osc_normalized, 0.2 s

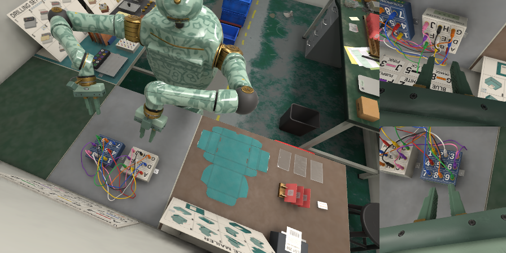R 519 -228 196, 55 25 -79, 41 -91 0, 21. L 547 43 217, 46 -10 -88, 4 99 -10, 30. Base. Camera 762 269 875, -44 -11 -89, -36 93 6

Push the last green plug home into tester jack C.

[0.000, 0.000, 0.000, 0.000, 0.000, 0.000, 0.62, -0.068, 0.030, -0.039, 0.036, -0.161, -0.289, 0.46, 0.000, 0.000, 0.000]
